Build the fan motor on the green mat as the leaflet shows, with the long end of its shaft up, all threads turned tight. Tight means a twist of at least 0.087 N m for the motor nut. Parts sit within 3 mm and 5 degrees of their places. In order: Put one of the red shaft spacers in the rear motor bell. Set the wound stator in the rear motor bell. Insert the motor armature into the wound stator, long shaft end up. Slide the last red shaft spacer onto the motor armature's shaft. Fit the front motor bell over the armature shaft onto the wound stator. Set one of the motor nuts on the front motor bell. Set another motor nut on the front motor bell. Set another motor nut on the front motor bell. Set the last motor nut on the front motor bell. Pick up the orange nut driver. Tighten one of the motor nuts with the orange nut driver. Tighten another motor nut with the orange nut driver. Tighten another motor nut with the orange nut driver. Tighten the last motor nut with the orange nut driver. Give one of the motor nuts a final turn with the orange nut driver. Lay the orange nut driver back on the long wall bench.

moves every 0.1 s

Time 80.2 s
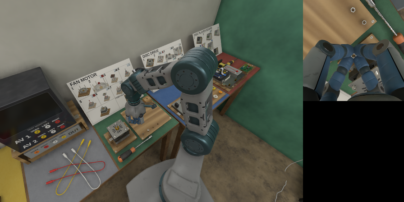C548 R477659357500600500423500437006t500488657i513500657m500513658r487500657e527553324

R458466491
R457467490
R456471489e479504502
R453481489e472506504
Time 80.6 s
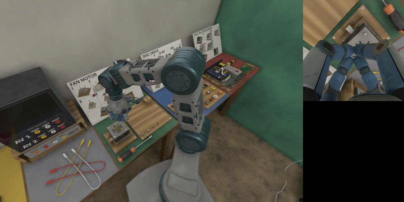C548 R458646353500600500423500437006t500488657i513500657m500513658r487500657e520553324

R452493489e465509506
R456512491500501500500
R466528492
R479537495
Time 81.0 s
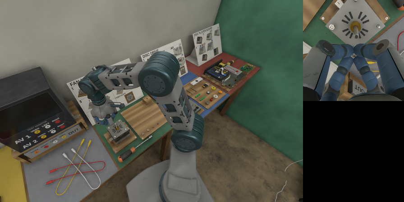C548 R442653350501600500422500437006t500488657i513500657m500513658r487500657e505558327

R488537497
R496524499
hold
hold
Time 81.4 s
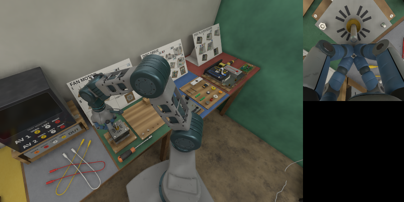C548 R440661349500600500422500437006t500488657i513500657m500513658r487500657e499561328

R500500500
R500501500
R500502500
R501503500
